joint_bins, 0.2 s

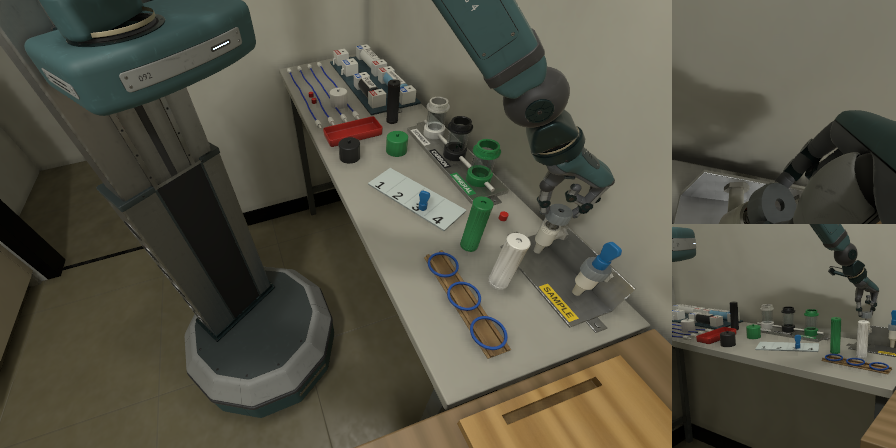R joints -27 75 64 5 0, 689 338 133, 0 0 -100, 89 45 0, 20, tips 15 22 124, 15 69 125, 7 45 62. Torso joints 865. Base. Camera 680 -213 576, -47 49 -73, 77 64 -7

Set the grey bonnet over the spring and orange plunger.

128 131 125 128 128 12 128 128 128 128 128 128 128 128 128 128 128 128 128
